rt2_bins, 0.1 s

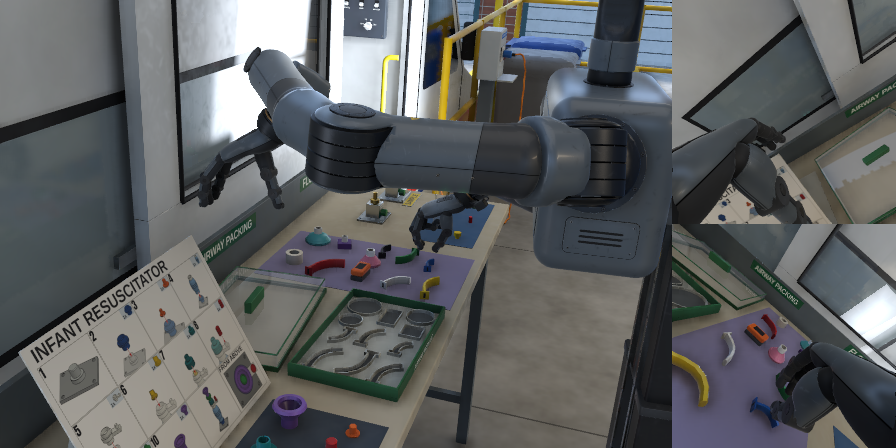R 335 -538 915, 11 0 -99, 99 -3 11, 18, tips 17 30 123, 25 64 124, 6 64 124, -13 40 67. L 606 -8 1181, 0 0 -100, -100 0 0, 96, tips 17 13 122, 29 -106 123, 6 -107 125, -18 -107 121. Camera 185 1162 1624, 20 -91 -37, -97 -23 3

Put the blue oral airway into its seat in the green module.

0 128 128 123 128 128 128 195 128 128 128 128 128 128 128 128 128 128 128 128 128 128 128 128 128 128 0 128 128 128 128 128 128 128 128 128 128 128 128
